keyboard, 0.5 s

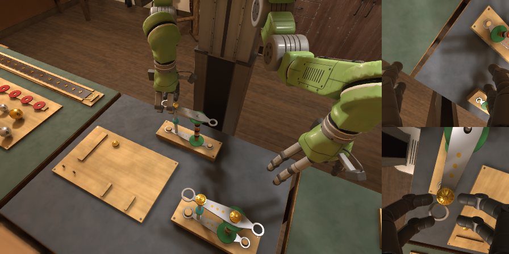R -67 507 513, 0 100 0, -14 0 -99, 32, tips 19 -24 131, 18 24 131, -18 24 131, -18 -24 130. L 279 459 247, 0 100 0, -99 0 -16, 126, tips 18 74 147, 18 -74 147, -18 -74 147, -18 74 147. Base. Camera 1540, 1 77 64, 100 -1 0

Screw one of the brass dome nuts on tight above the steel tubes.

R> d9 s17 q63
